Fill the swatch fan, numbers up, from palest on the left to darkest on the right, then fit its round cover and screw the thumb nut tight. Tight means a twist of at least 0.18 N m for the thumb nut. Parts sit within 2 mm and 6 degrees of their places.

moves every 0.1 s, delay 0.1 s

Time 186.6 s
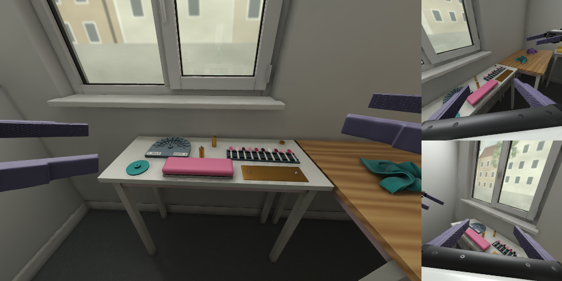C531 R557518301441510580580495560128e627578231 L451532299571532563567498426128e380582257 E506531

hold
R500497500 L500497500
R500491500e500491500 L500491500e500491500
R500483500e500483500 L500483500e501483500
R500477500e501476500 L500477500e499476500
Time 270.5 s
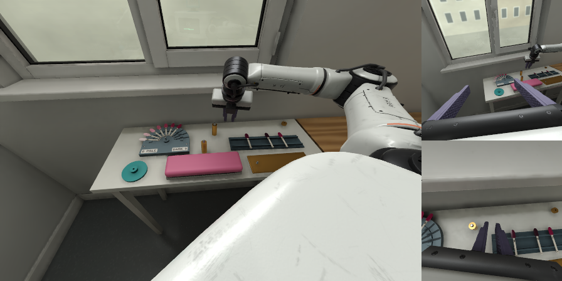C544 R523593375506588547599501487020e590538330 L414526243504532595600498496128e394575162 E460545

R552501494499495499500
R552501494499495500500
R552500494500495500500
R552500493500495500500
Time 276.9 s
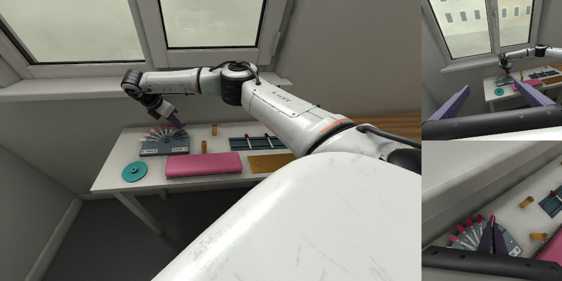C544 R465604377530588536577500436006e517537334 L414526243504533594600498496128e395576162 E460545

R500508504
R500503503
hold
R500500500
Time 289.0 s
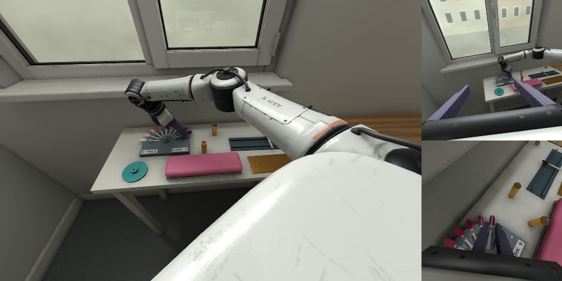C544 R469611373541588526553500415020e512539331 L414527243504532594600498496128e395576163 E460545

R502477487499499500500
R507470483499495500500
R516468482499491500500
R532475487499488500500
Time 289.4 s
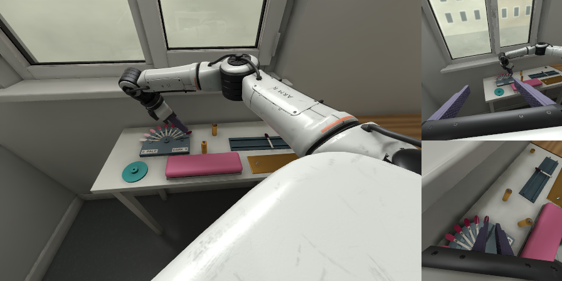C544 R472600368539588527557500418020e517533334 L414527243504532595600498496128e395576163 E460545

R545485493498485500500
R551494498498484500500
R552499500498484500500
R552501501497484500500
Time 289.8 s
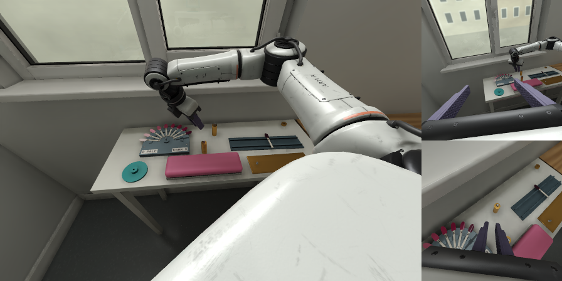C544 R491594365531589534574500433020e541527340 L414527243504532595600498496128e395576163 E460545

R552501502498484500500
R552500502498484500500
R551500502498484500500
R551501502498484500500
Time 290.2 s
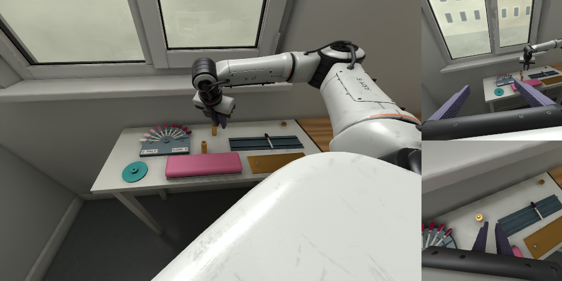C544 R514594366521590539589499454020e571528338 L414527243504532595600498496128e395576163 E460545

R551500501498484500500
R551500501499484500500
R552500501499484500500
R552501501498484500500
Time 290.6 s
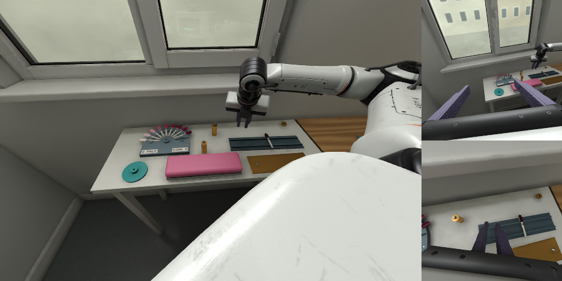C544 R536594366510591541598499478020e599534323 L414527243504532595600498496128e395576163 E460545

R551501501498484500500e541524446
R548504501499485500500
R543509501499488500500
R534516500499493500500
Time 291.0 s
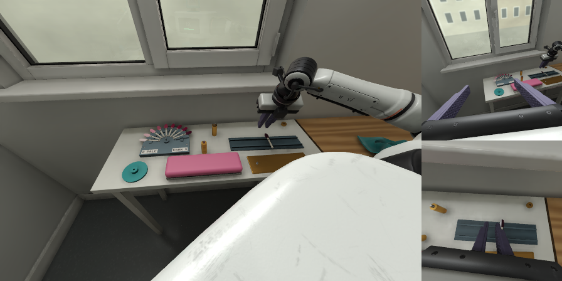C544 R558595367499592540600500501020e618544300 L414527243504532594600498496128e395576163 E460545

R524522500500497499500
R512523500500499499500
R504520500e501503496
R501515500
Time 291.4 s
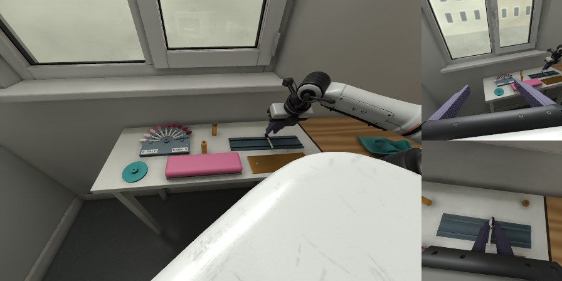C544 R567604367498592539600500506020e623547289 L414527243504532594600498496128e395576163 E460545

R500509500
R500504500
hold
hold
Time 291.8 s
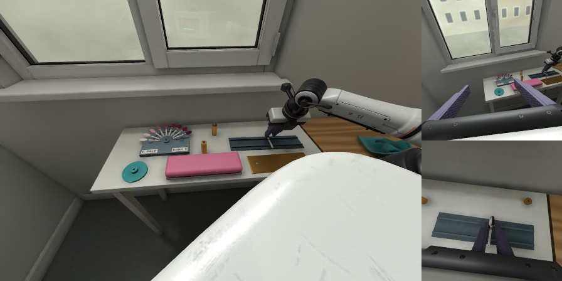C544 R567608367498592539600500506020e623547289 L414527243504532594600498496128e395576163 E460545

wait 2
R499505500
R499510500
R500511500
R501509500
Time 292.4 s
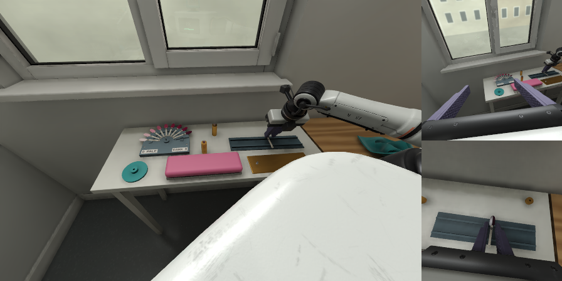C544 R566610367498592539600500506020e623547289 L414527243504532594600498496128e395576163 E460545

R500507500
R500504500
R500502500
hold
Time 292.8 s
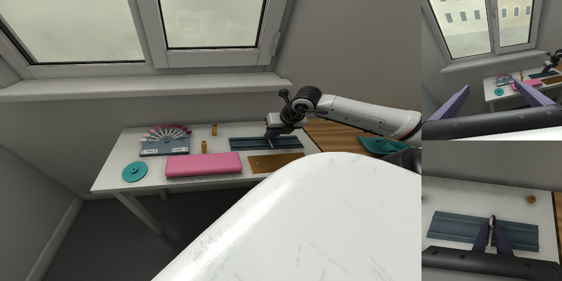C544 R567613367498592539600500506020e623547289 L414527243504532594600498496128e395576163 E460545

hold
R500500500500500500480
hold
hold
hold
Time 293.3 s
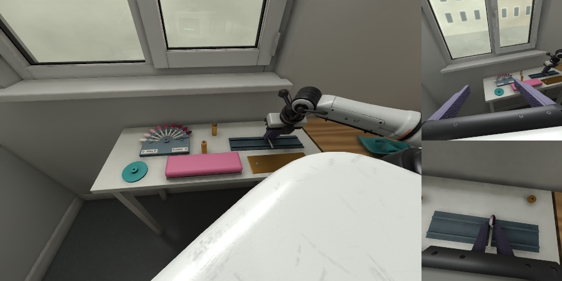C544 R567613367498592539600500506013e623547289 L414527243504532594600498496128e395576163 E460545

hold
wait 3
R500496500
R500490500
R500481500
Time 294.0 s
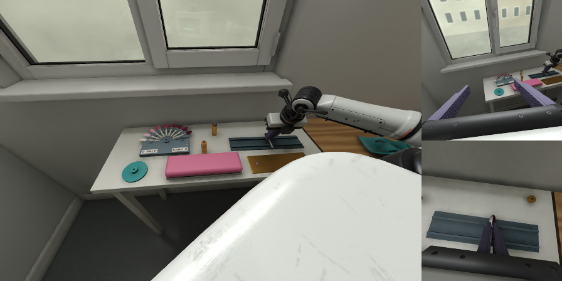C544 R567612367498592539600500506006e623547289 L414527243504532594600498496128e395576163 E460545

R498473500500501500500e499504502
R490468500500506500500
R480467500500511500500
R470475499500515500500
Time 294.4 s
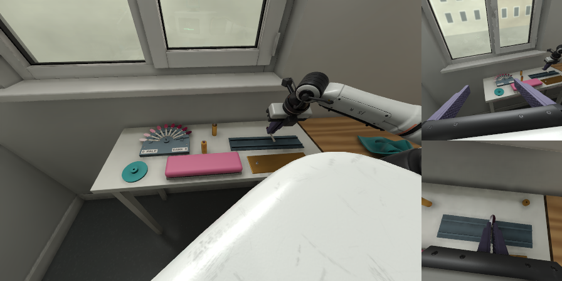C544 R565601367499592540600500502006e622547291 L414527243504532594600498496128e395576163 E460545

R462486499500518500500
R458495499500518500500
R457499499499518500500
R457500499499519500500
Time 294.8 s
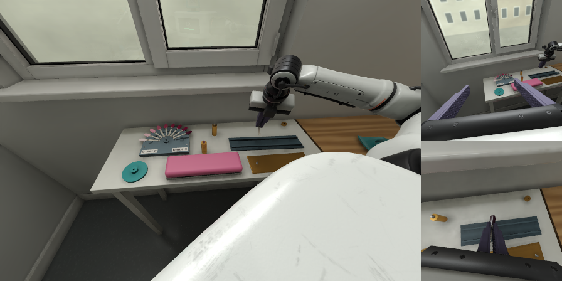C544 R549594367509592539597500477006e612539311 L414527243504533594600498496128e395576163 E460545

R457500498500519500500
R457500498501518501500
R457500498501518501500e447484530
R457500498500519500500e446483525
